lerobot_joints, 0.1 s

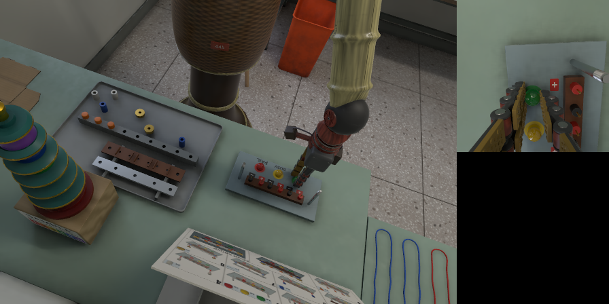R joints -24 43 34 69 0 33 -50, 625 263 37, 0 0 -100, 96 -27 0, 18. Torso joints 340. Base. Camera 1016 -1 743, -53 8 -84, -6 99 13
{"j1.pos": -23.9, "j2.pos": 43.2, "j3.pos": 34.2, "j4.pos": 69.2, "j5.pos": -0.3, "j6.pos": 32.9, "j7.pos": -50.5, "grip.pos": 14, "t1.pos": 339.8, "forward.pos": 0.0, "left.pos": 0.0, "turn_left.pos": 0.0}

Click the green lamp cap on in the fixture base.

{"j1.pos": -23.8, "j2.pos": 43.0, "j3.pos": 34.1, "j4.pos": 69.4, "j5.pos": -0.1, "j6.pos": 33.3, "j7.pos": -50.7, "grip.pos": 26, "t1.pos": 339.9, "forward.pos": 0.0, "left.pos": 0.0, "turn_left.pos": 0.0}
